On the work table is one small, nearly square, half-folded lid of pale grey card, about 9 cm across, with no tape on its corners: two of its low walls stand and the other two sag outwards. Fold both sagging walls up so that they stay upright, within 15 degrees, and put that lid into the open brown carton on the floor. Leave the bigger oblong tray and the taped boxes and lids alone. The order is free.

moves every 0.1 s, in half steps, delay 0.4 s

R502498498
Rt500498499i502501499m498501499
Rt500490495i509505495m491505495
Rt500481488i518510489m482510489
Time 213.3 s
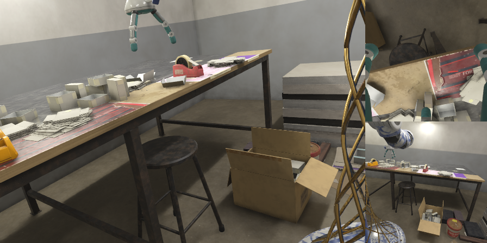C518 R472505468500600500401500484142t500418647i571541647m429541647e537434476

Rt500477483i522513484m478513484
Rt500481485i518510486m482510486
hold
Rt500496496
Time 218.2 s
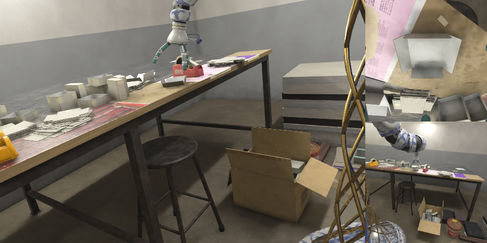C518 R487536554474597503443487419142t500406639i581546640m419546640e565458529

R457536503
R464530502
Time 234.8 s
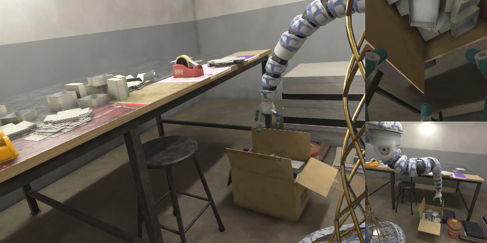C518 R595642608490597524402487512122t500431646i560535647m440534647e626519560

hold
hold
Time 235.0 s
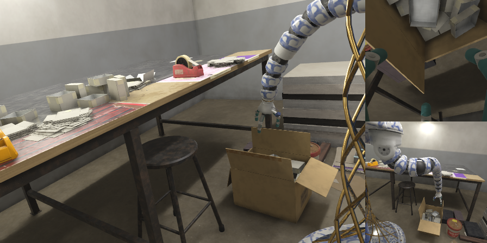C518 R595642608490597524402487512122t500431646i560535647m440534647e626519560

hold
hold
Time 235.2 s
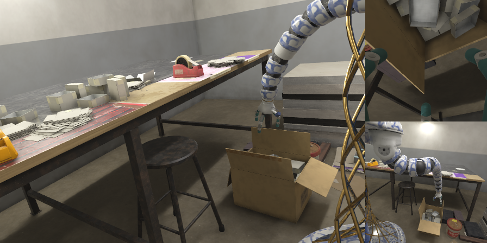C518 R595642608490597524402487512122t500431646i560535647m440534647e626519560

hold
hold
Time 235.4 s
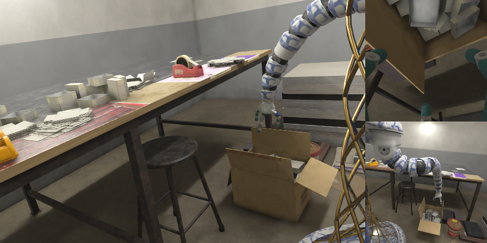C518 R595642608490597524402487512122t500431646i560535647m440534647e626519560

done
